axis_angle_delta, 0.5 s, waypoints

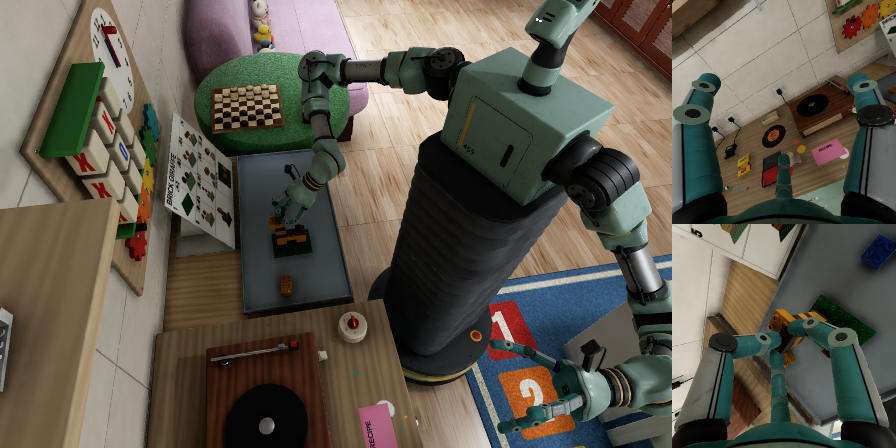R 480 -356 170, 58 -20 -79, -70 37 -61, 19, tips 0 -12 139, 21 1 143, -20 1 142. L 448 379 449, 84 -53 -7, -53 -85 3, 142, tips 0 82 147, 71 -41 147, -71 -41 147. Base. Camera 802 335 1138, -36 -47 -80, -82 57 3

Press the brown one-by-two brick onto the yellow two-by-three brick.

right position: 0.2 -0.1 1.0; rotation: 0.47 0.87 -0.15 0.2; gripper: 0.4; thumb: 0.0 1.2 -0.6; index: -3.4 -0.9 -2.1; middle: 3.2 -0.8 -2.0
left position: 0.0 0.0 0.0; rotation: 0.93 0.18 0.31 0.1
base: 0.0 0.0 0.0
